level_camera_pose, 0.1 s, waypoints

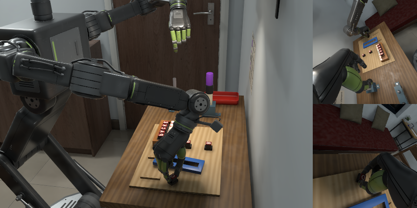R 13 588 719, 0 100 0, -80 0 -60, 5, tips 15 31 124, 17 59 125, 6 44 66, -10 40 58, -21 40 53. L 54 342 1163, 0 100 1, 3 -1 100, 20, tips 15 -22 124, 15 -71 125, 7 -43 74, -10 -40 66, -21 -39 60. Base. Camera 625, -2 44 90, 100 5 0
R503647430500600500420500440005t500500500i500500500m500500500r500500500l500500500 L513585541500600501503499600020t500500500i500500500m500500500r500500500l500500500 B500500500

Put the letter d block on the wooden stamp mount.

R503635444500600499451500413000t505528489i504474487m500501497r500501499l500501499 L513585541500600501503499600019t500501500r500500499l499500499 B499500500
